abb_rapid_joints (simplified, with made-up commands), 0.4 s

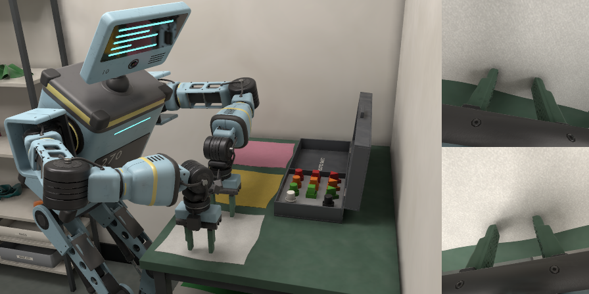R joints 126 37 -105 102 92 -77 -39, 514 -166 21, 0 1 -100, 97 23 0, 48. L joints 127 16 -106 99 93 -76 6, 472 24 18, 1 1 -100, -97 -23 -1, 48. Torso joints 345. Base. Camera 1105 -1007 718, -48 79 -37, 86 50 -5
T_ROB_R: MoveAbsJ [126.5,36.5,-104.7,101.8,92.2,-77.3,-38.6], v10, fine, tool0;
T_ROB_R: g_MoveTo 48.1;
T_ROB_L: MoveAbsJ [127.2,15.6,-105.5,99.5,92.7,-75.8,6.3], v10, fine, tool0;
T_ROB_L: g_MoveTo 48.1;
Set_torso [344.8];
Set_base [0.0,0.0,0.0];

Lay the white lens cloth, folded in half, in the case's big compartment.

T_ROB_R: MoveAbsJ [125.7,36.4,-105.0,101.5,91.5,-76.6,-38.6], v20, fine, tool0;
T_ROB_L: MoveAbsJ [126.5,15.5,-105.8,99.3,91.9,-75.3,6.3], v20, fine, tool0;
